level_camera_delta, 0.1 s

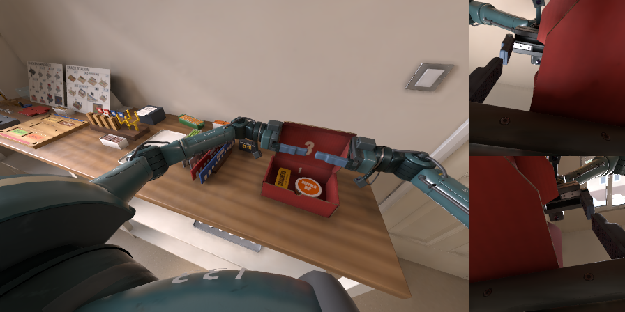R 263 275 381, -89 1 46, -46 0 -89, 106. L 213 275 402, 93 0 -36, 36 -1 93, 106. Base. Head 27 40. Camera 476, 0 64 77, 100 0 0

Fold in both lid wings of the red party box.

R488507490511501495500 L501507485510499494500 B500500500
